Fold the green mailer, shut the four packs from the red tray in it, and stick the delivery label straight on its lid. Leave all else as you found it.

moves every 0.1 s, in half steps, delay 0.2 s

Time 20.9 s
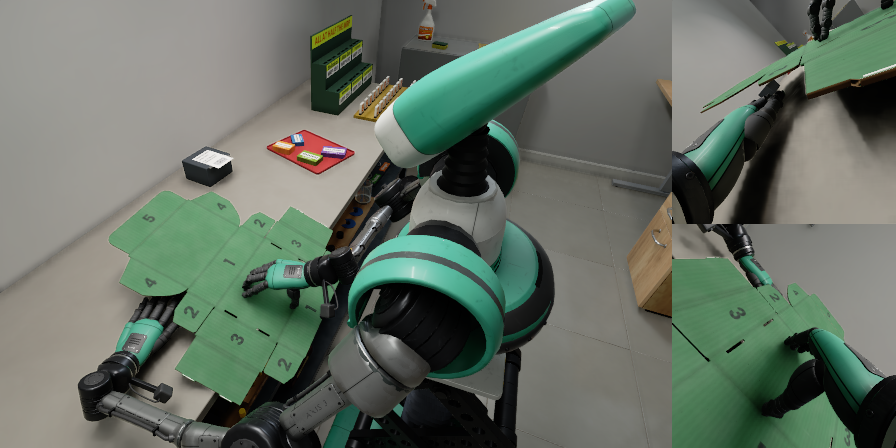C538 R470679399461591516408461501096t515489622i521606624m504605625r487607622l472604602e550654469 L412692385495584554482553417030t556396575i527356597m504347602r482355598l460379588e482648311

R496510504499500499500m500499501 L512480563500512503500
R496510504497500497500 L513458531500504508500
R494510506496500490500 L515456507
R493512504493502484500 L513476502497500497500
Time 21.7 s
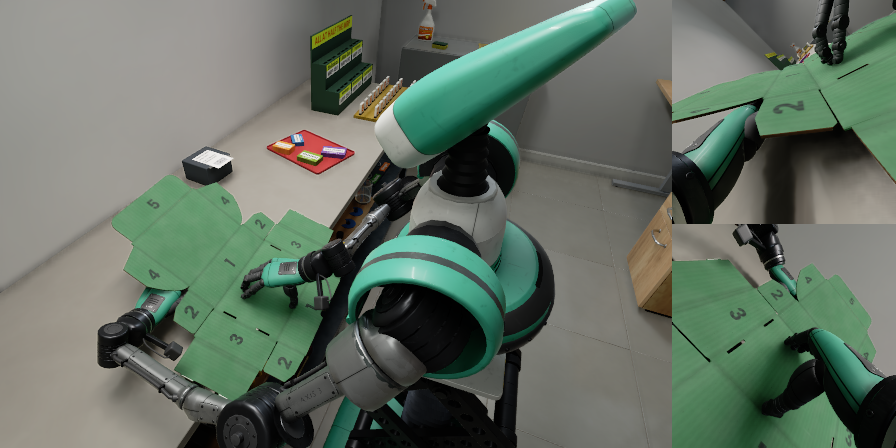C538 R470679400474596510404473504096t516490622i521606624m503606625r487607622l472604602e548654469 L418686398502585552475551417030t555396575i527356597m504347602r482355598l460379588e480648316

R491522508490500469500m502500501 L524512508493500487500t501499498
R493522507488502470500 L525510506493500490500
R496522504491500476500 L528504501496502493500
R498522504t500502500m501501501 L533492497497506497500t506500497
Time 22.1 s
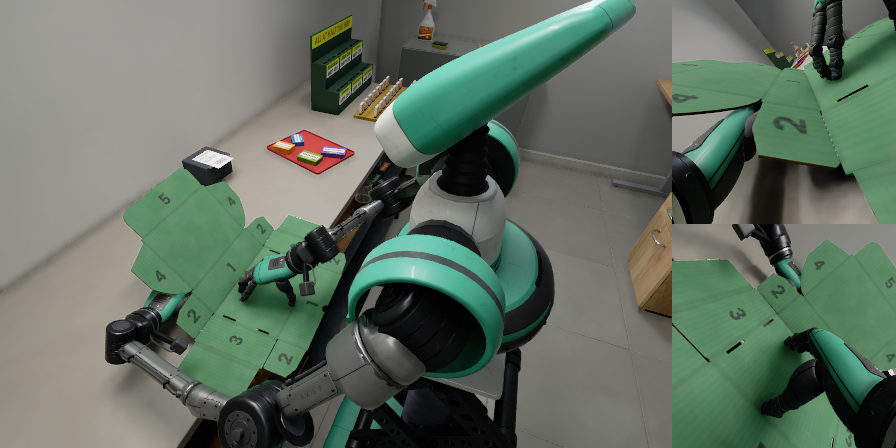C538 R469680400492600502400491505096t516490622i521606624m504605625r487607622l472604602e545652468 L422689400509587548480549415029t551396576i527356597m504347602r482355598l460379588e481648316

R500522503 L537486492500508500500t507500496
L540488490
Rm501502501 L526496492501502499500t505500496
Rt499503501 L499500499t506501497
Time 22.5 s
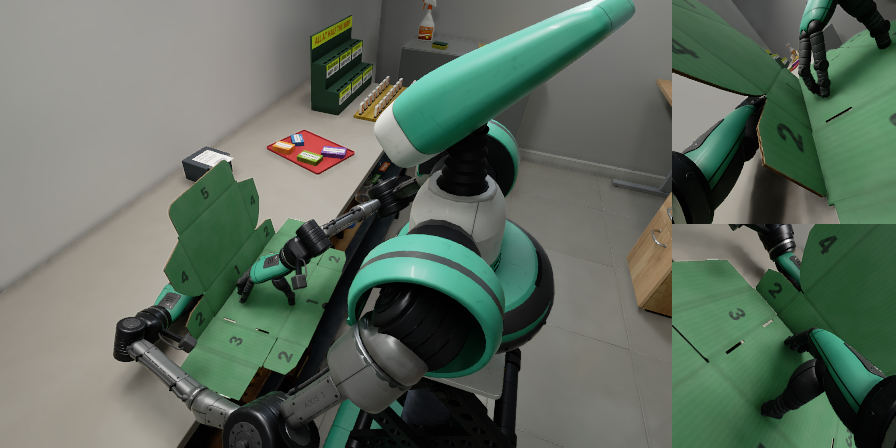C538 R468680400496600500400496505096t517489622i521606624m504605625r487607622l472604602e544652468 L429687398511588546478548415028t552395574i527356597m504347602r482355598l460379588e483650311

Rm501503501 L473506506t507502498
L456514514t509503499
Rm502503501 L453522514499496501500t508503500
Rm502504500 L459530509500488503500t507503501
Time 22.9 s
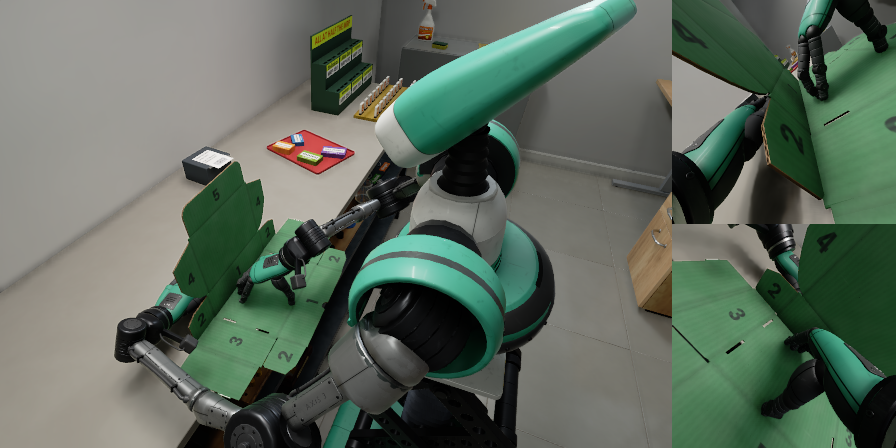C538 R468680400497600500400497505096t516489622i521606624m504605626r487607622l472604602e544652468 L426688400512587547478549415028t554395572i527356597m504347602r482355598l460379588e481649316

Rt499503500 L472528502501488501500
Lt503502501
Rm501504500 Lt501501501
R501522501500500497500 L497502500499498501500
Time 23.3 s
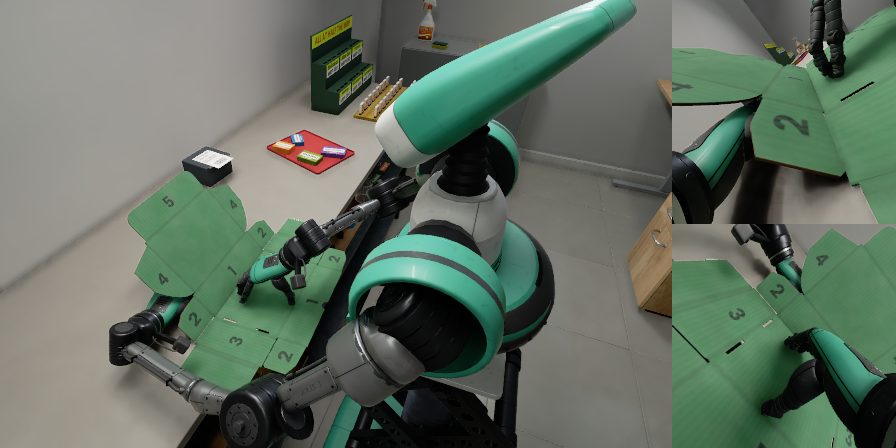C538 R469680400497600500400497505096t516490622i521606624m504606626r487607622l472604602e543652468 L420692401509587548483549414031t559397573i527356597m504347602r482355598l460379588e480648320

Lt501501501
Rt499502501 L497502500500500500500t499500501
hold
Lt499499500
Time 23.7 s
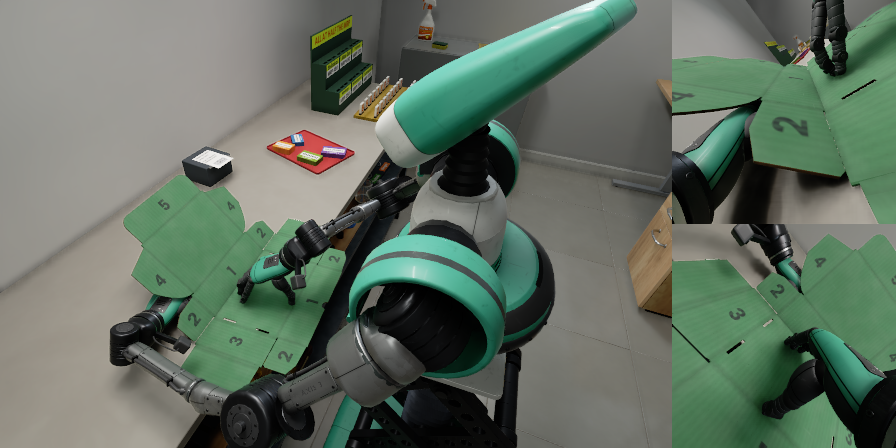C538 R469680400497600500400497506096t516490622i521606624m504607625r487607622l472604602e543652468 L420693401509588547484548414031t558397575i527356597m504347602r482355598l460379588e480648320

Ll500501500
Rm500501500 Lt501500499
hold
Lt499499499l499496495
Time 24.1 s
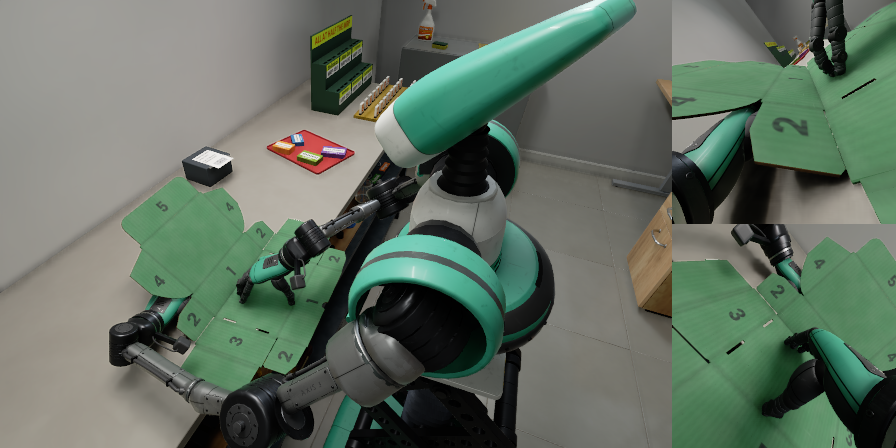C538 R469680400497600500400497506096t515490622i521606624m504608625r487607622l472604602e543652467 L420693401509588548484548414031t557397575i527356597m504347602r482355598l461381590e480648320

hold
Rm500500501
Lt499499499
hold
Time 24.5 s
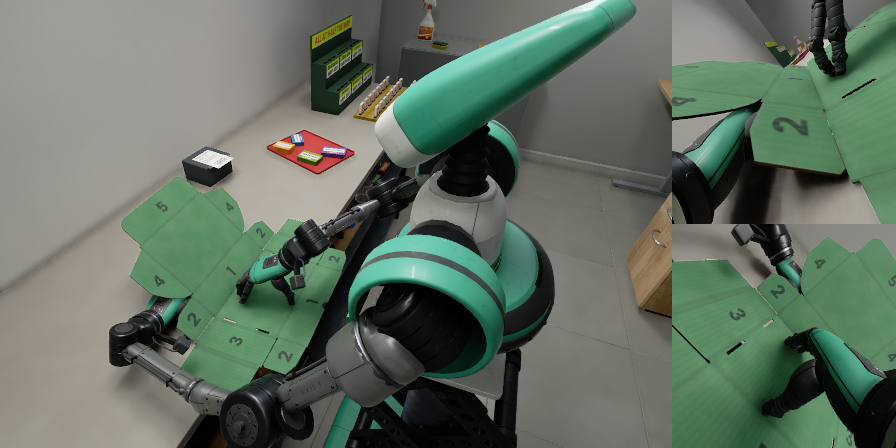C538 R468680400497600500400497505096t515490622i521606624m504608625r487607622l472604602e543652467 L420693401509588548483548414030t555396574i527356597m504347602r482355598l460379588e480648320

Rm500499501
hold
hold
Rm501498501
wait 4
Rm500497501
hold
hold
hold
Rm500496501
hold
Rt500503500
hold
hold
hold
Rm500495502 Lt501500499
hold
hold
Rm500494502 Lt501501500
hold
hold
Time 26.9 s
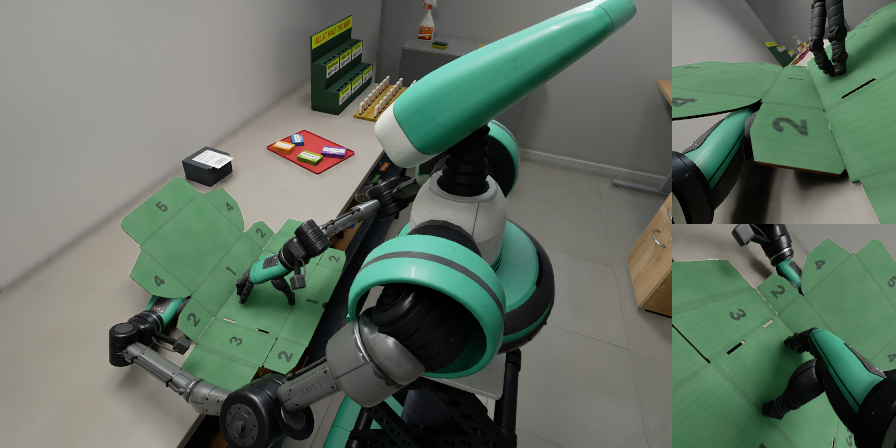C538 R468680400497600500400497505096t515489622i521606624m504608625r487607622l472604602e543652468 L420693401509588548484548414029t555396574i527356597m504347602r482355598l460379588e480648320

Rm501494501 Lt503501500
Rm501493501 Lt504501500
L500502500
Lt502500499
Rt500503501 Lt500500499
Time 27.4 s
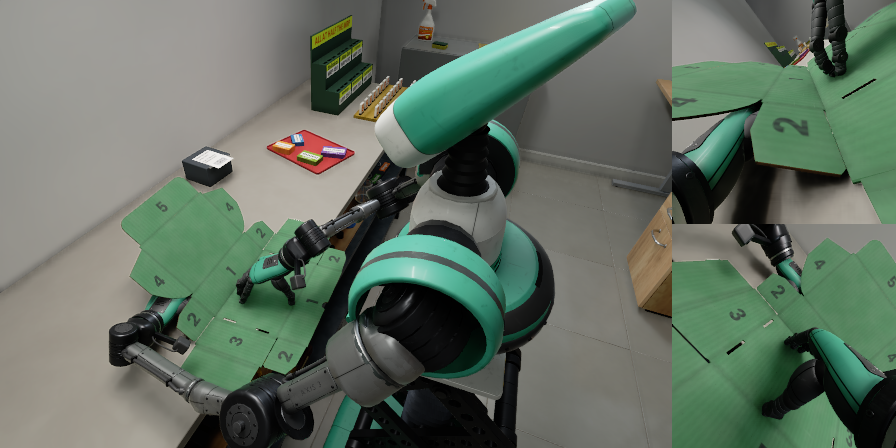C538 R468680400497600500400497505096t515489622i521606624m504607625r487607622l472604602e543652468 L420692401509588548484548414030t556397575i527356597m504347602r482355598l460379588e480648320

hold
Rm500493502 Lt500500499
Rm500493502
R504518504 Lt499499500
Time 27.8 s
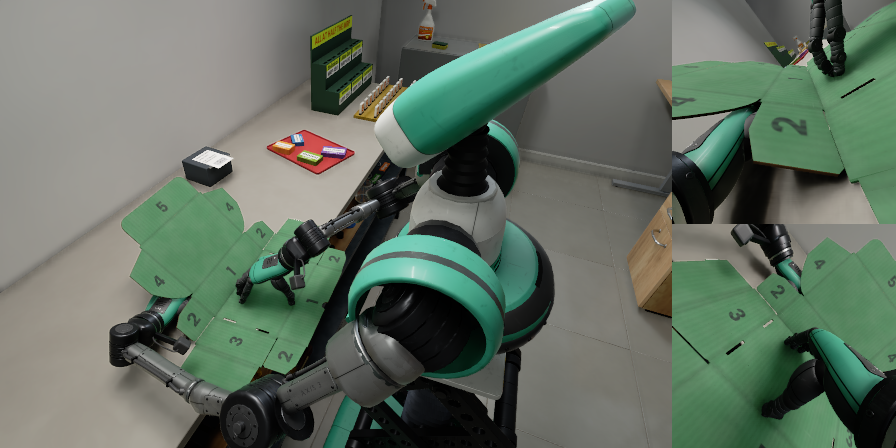C538 R468680400497600500400497505096t515488622i521606624m504607625r487607622l472604602e543652467 L420693401509588548484548414030t555397574i527356597m504347602r482355598l460379588e480648320

R504506504 L497500503
R506492503 L496500504t498499500
R510480499 Lt500500499
R518474502t500499501m500498501 L500500503t501500500
R543476531494496494500t500497500m500504499
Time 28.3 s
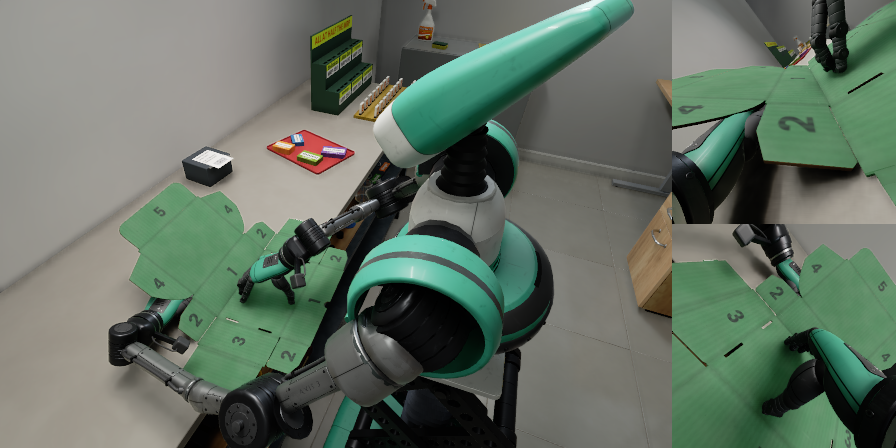C538 R469679400498600500400498505096t516491623i521606624m504601627r487607622l472604602e543652468 L419693401509588548484548414029t554396574i527356597m504347602r482355598l460379588e480648320

R564486558489494488500m500506499
R558498547490494490500t500498500
R539508515496498493500m500502499 Lt501500500
R518518496
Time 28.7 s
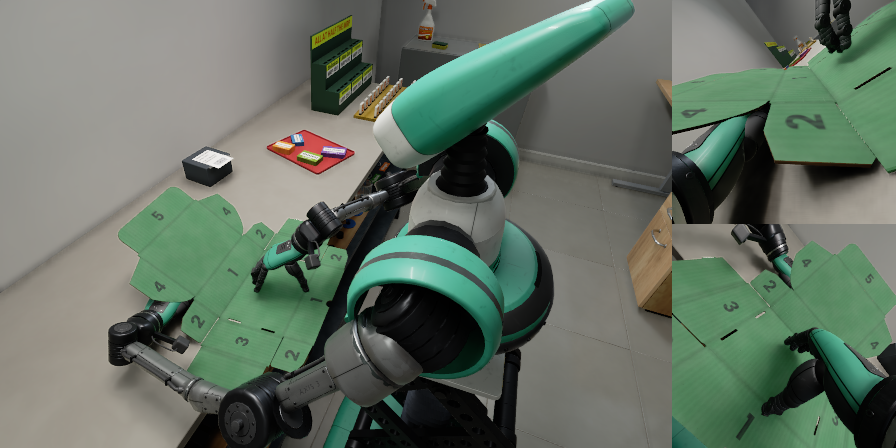C538 R480676408503600495400503502096t516488623i521606624m504606626r487607622l472604602e553649476 L420693402509588548484548414030t556396574i527356597m504347602r482355598l460379588e480648321

R506526494e506500503
R501528499 L501498499
R501526501 L507494499500502500500t498499500e497496489
R503524503m500502501 L517484498500508500500
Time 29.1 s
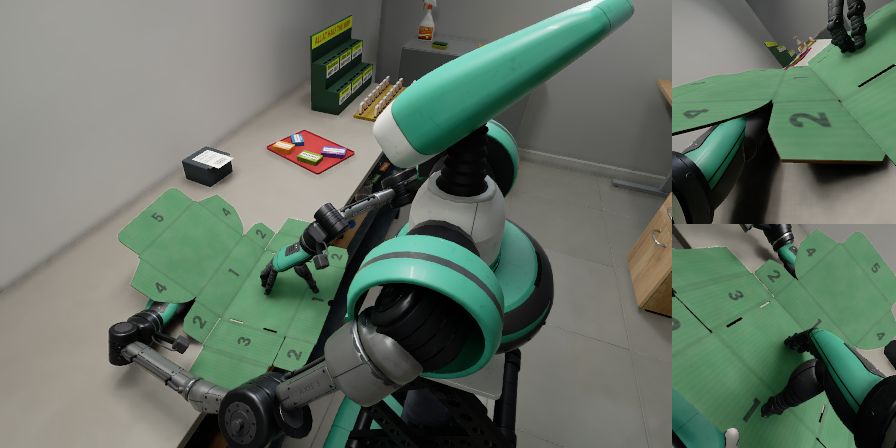C538 R482679407504600495400504502096t515488623i521606624m504605625r487607622l472604602e555650477 L420693401509588548484548414030t557397574i527356597m504347602r482355598l460379588e480648320

L526474495500514500500
L534474492500512500500
Rm499502502 L543482487
L549490484t501500499l500501500
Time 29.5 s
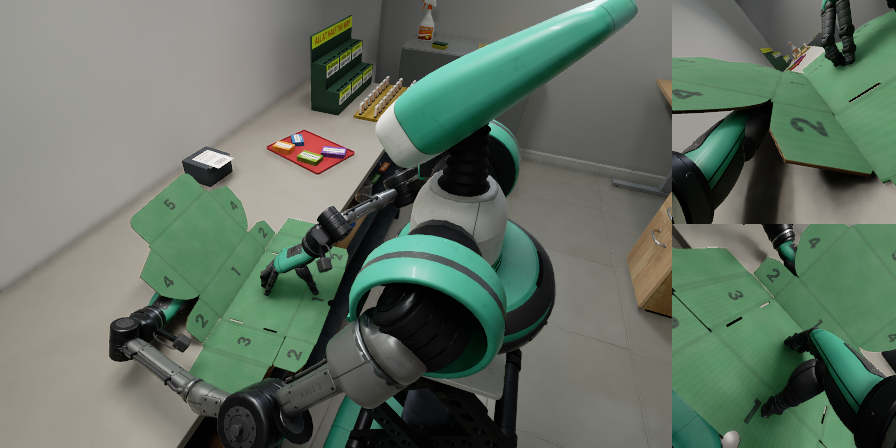C538 R482680407501600495400501502096t515488623i521606624m504605624r487607622l472604602e556650477 L425688400511588547478548415029t553395575i527356597m504347602r482355598l460379588e480648316

Rm499504502 L550498483
L544508486
L539516488t507503500l499496495
R500520503m500504501 L530518491
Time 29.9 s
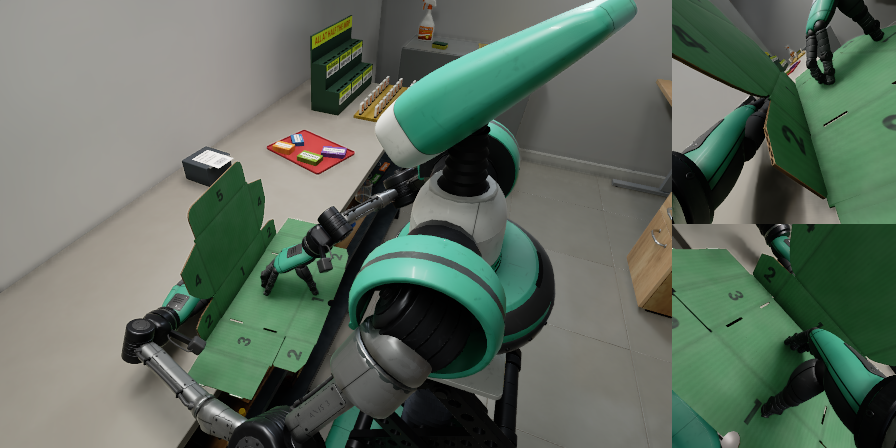C538 R482680407500600495400500502096t515488623i521606624m504605625r487607622l472604602e556650477 L435687397512588547478548415027t548393573i527356597m504347602r482355598l461382591e486651307

L523518492t512505501
Rm500505501 L514516495
Lt513505502
L486498502
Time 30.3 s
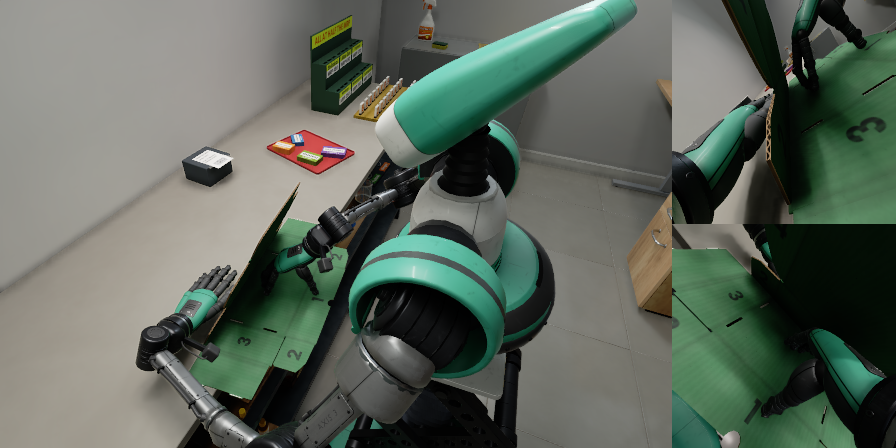C538 R482680407500600495400500502096t515488623i521606624m504605625r487607622l472604602e556650477 L440689395512588547478548415028t551395573i527356597m504347602r482355598l460380588e490653303

L472488508
Rm500505501 L474488508t506503501
L487496504
Rm500506501 Lt504502500
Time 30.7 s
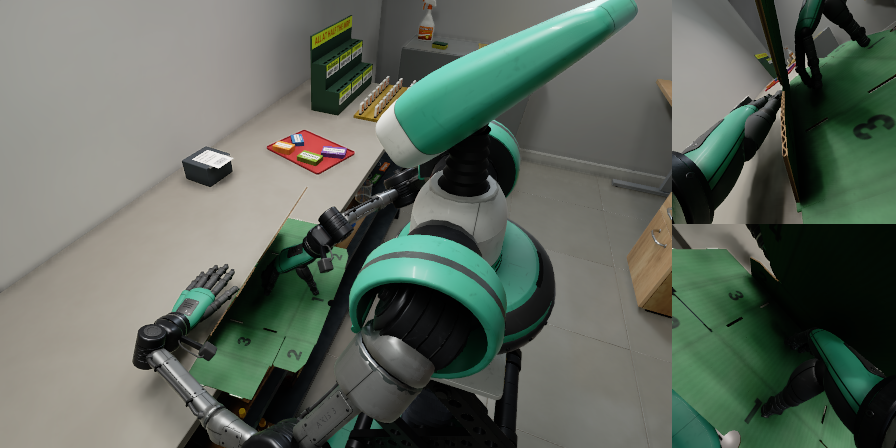C538 R482680407500600495400500502096t515488623i521606624m504605625r487607622l472604602e556650477 L437688396512588547478548415031t558397575i527356597m504347602r482355598l460379588e488652305

hold
Lt503501500l500498497
Rm500506500 L494502503
L473498509t503501499
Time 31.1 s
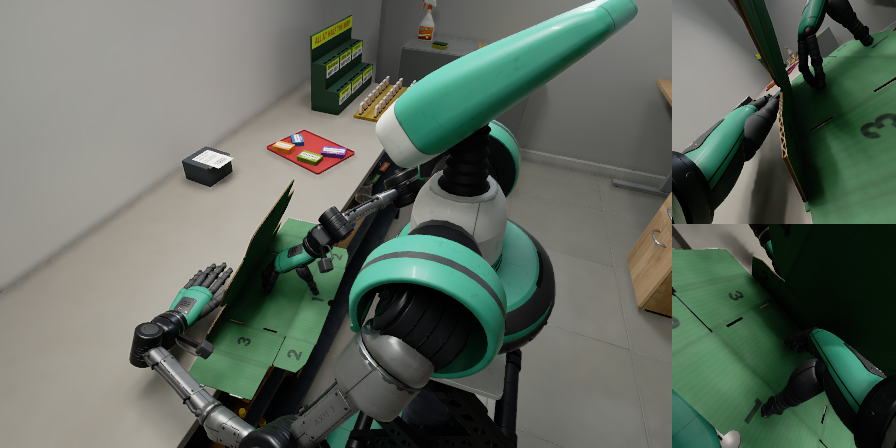C538 R482680407500600495400500502096t515488623i521606624m504606626r487607622l472604602e556650477 L436687396512588547477548415031t557397575i527356597m504347602r482355598l460379588e488652306

R497520503499500487500m500507500 L450496517
R496518504498500483500 L436504522t501500500
R493514504498500477500 L433516517500498500500t503501500
R490510504499500467500 L437526488500490500500t500499500
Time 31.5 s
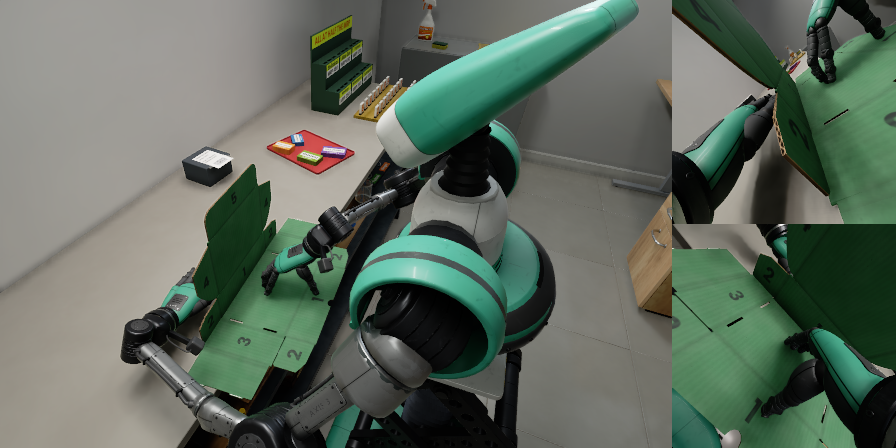C538 R482680407502600495400502502096t515488623i521606624m504608625r487607622l472604602e555650477 L429687399512587547477548416031t559398574i527356597m504347602r482355598l461380588e483650313

R489506503500500459500m500502501 L439532453500482500500t498499500
R487504501497502453500m500501501 L443526408499480501500t496498500
R486504502497502450500m500501501 L447516377499484501500e502488443
R486506502497500448500m500501501 L453506363500482500500e506486434
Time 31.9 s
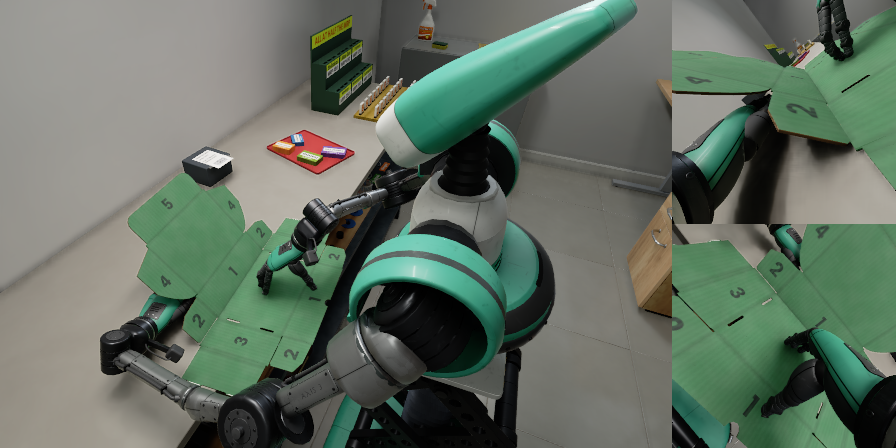C538 R480677407520598495402520502096t515488623i521606624m504609625r487607622l472604602e546649473 L417692390508587548486548414031t558397574i527356597m504347602r482355598l461380588e480647315

R486506502497500448500m500501501 L459502360500480500500e512486434
R489508503497500450500e446476472 L464498360500478500500t501500500e517488437
R491508503497500453500e447468482 L477496365499478499500e524490433
R493510501497500456500e452466485 L524486389496484498500e555498407
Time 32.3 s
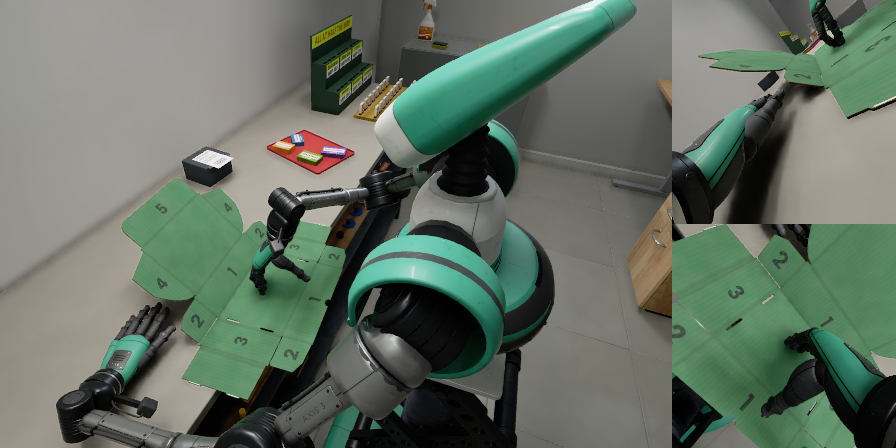C538 R477674407546589495411546502096t515488623i521606624m504605625r487607622l472604602e534645468 L408693361500587549497549413030t556396574i527356597m504347602r482355598l461380588e482645302

R496510501498500460500m500505501e459470483 L574476419494492500500t499500500e587494382
R501512501498500472500m500507501e475480488 L605468442493498498500t498499500
L612468452493498498500
R510518502499500487500m500508501 L616474462496502498500t499500500
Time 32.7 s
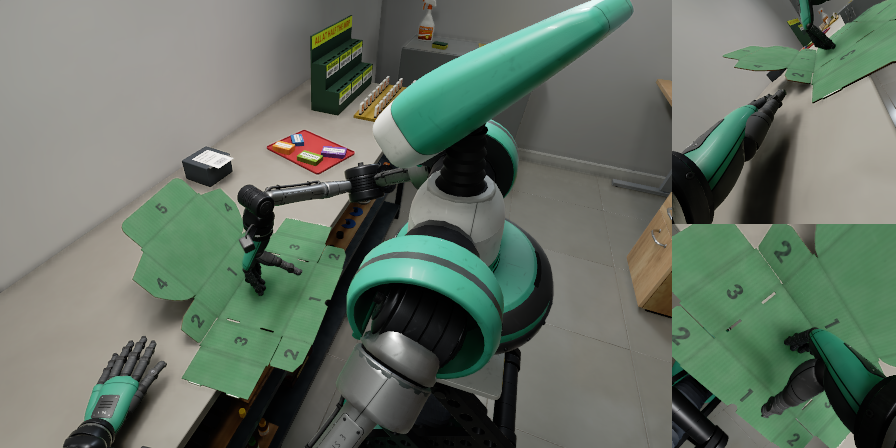C538 R474672407562578495422563502096t515488623i521605624m504603626r487606622l472604602e526638465 L419688342496589545505545411031t557397574i527356597m504347602r482355598l461379588e497642280

Rm500509500 L620486472e601480440
R510518502m500510500r500501500 L625498478502506496500t499500500e610498462
Ri500502499m500511499 L634508478503506497500
Rm500512499r500502500 L641512480504508499500
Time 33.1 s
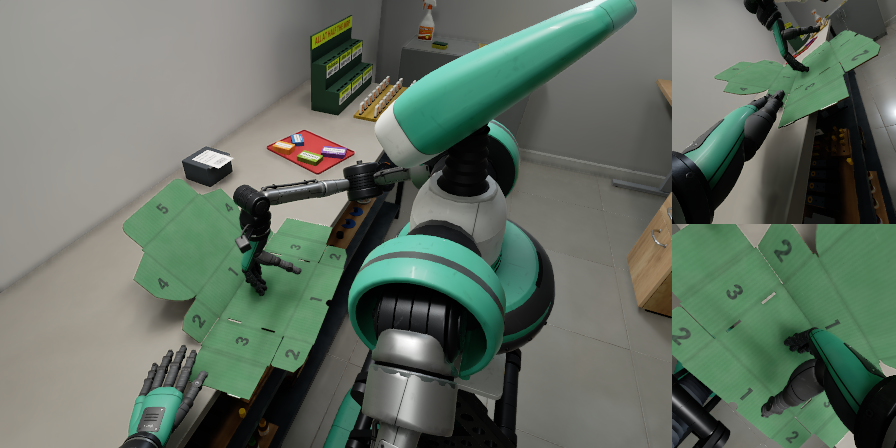C538 R475672407564577495423564502096t516488623i521605625m504602626r488606622l472604602e525637465 L443685335497590543503543410030t556397574i527356597m504347602r482355598l461379588e518637266

Rm500513499r500502499 L643514480504508499500
Ri500502499m500514498 L642514481504508499500t501500500e630486503
L642514481504508499500e631486519
Rm500515498 L639512481506508497500e639506550
